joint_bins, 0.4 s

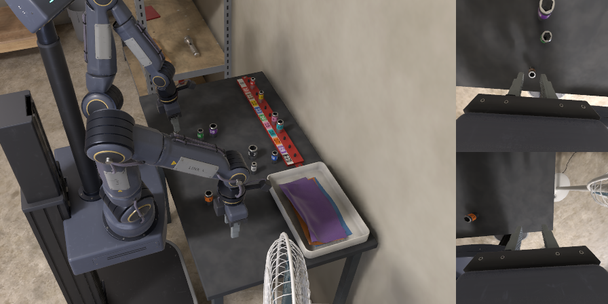R joints -20 -1 -35 124 -25 55 0, 308 -323 169, 0 0 -100, -1 -100 0, 40. L joints -20 12 -23 142 -39 25 32, 288 223 82, 11 0 -99, 0 -100 0, 35. Torso joints 504. Base. Camera 44 -1061 1225, 23 67 -70, 94 -33 0

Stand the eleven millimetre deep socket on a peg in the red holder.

128 128 128 128 128 128 128 94 124 160 111 133 105 90 150 80 128 128 128 128
